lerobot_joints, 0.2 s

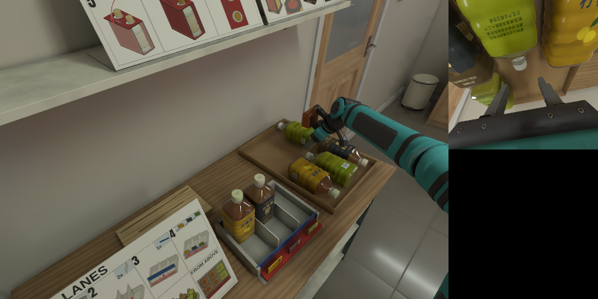R joints 56 4 98 20 58 -46, 517 -558 119, 43 -13 -89, 30 95 0, 60. Camera 393 309 769, 43 -65 -63, -86 -50 -7
{"j1.pos": 55.8, "j2.pos": 4.3, "j3.pos": 97.5, "j4.pos": 19.7, "j5.pos": 57.9, "j6.pos": -46.1, "grip.pos": 54}

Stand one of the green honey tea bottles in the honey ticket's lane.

{"j1.pos": 55.8, "j2.pos": 4.4, "j3.pos": 97.7, "j4.pos": 19.7, "j5.pos": 57.6, "j6.pos": -46.2, "grip.pos": 54}
